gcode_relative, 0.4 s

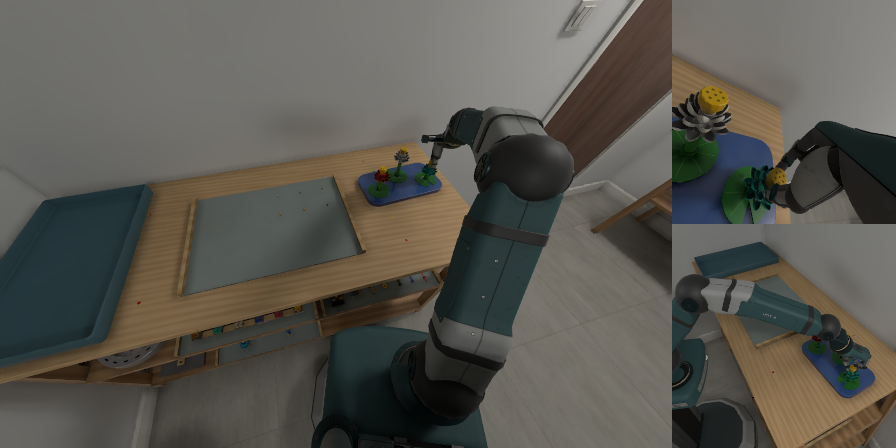R 720 -102 103, 0 0 -100, 99 -17 0, 8, tips 14 31 125, 17 63 125, 7 45 69. Camera 14 180 615, 60 6 -80, 10 -99 0

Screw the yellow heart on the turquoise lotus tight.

G91 G1 X0.0 Y0.1 Z0.0 A0.0 B0.0 C0.0 S14.7
M100 (thumb) -3.4 -19.8 5.0
M100 (index) -3.7 19.9 4.9
